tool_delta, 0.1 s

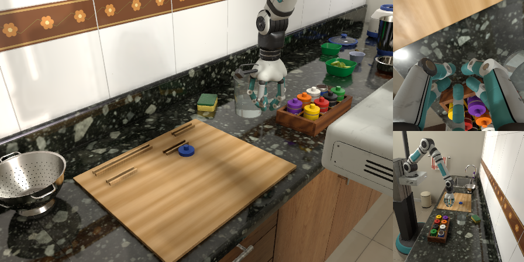R 203 488 994, 1 100 0, 54 -1 84, 26, tips 0 -21 147, 20 -6 146, 12 17 146, -12 17 147, -20 -7 146. Base. Camera 1463, -2 50 86, 100 3 0

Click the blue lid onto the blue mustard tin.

R541449504501500498501t500500500i500500500m499499500r500500500l500500500 B500500500
